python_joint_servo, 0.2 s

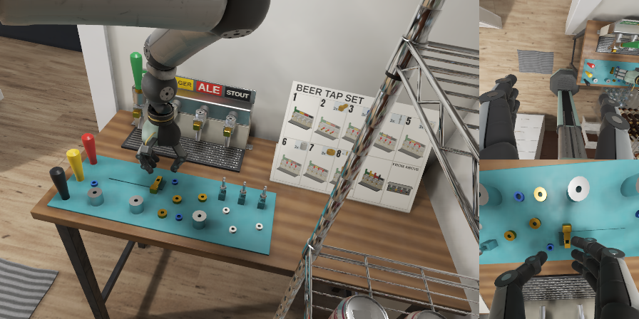R joints 82 49 -120 95 -54 -8 44, 478 -315 81, 0 0 -100, -2 100 0, 38, tips 0 -28 145, 23 27 146, 0 27 147, -23 28 146. L joints 143 19 -128 93 -71 48 -115, 537 144 543, 0 0 -100, 0 -100 0, 126, tips 0 76 145, 23 -74 147, 0 -74 147, -23 -74 147. Torso joints 899. Base. Camera -111 -552 671, 75 5 -66, 17 -98 12
right.servo_j([1.438, 0.848, -2.100, 1.660, -0.950, -0.143, 0.775])
right.gripper.move(0.038)
right.move_thumb(0.000, -0.028, 0.145)
right.move_index(0.023, 0.027, 0.146)
right.move_middle(0.000, 0.027, 0.147)
right.move_ring(-0.023, 0.028, 0.146)
left.servo_j([2.501, 0.329, -2.243, 1.630, -1.244, 0.843, -2.003])
left.gripper.move(0.126)
left.move_thumb(0.000, 0.076, 0.145)
left.move_index(0.023, -0.074, 0.147)
left.move_middle(0.000, -0.074, 0.147)
left.move_ring(-0.023, -0.074, 0.147)
torso.move(0.899)
base.move(0.000, 0.000, 0.000)

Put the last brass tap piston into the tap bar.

right.servo_j([1.393, 0.834, -2.117, 1.698, -0.914, -0.197, 0.829])
right.move_ring(-0.023, 0.027, 0.146)
left.servo_j([2.503, 0.327, -2.243, 1.626, -1.246, 0.847, -2.007])
torso.move(0.897)
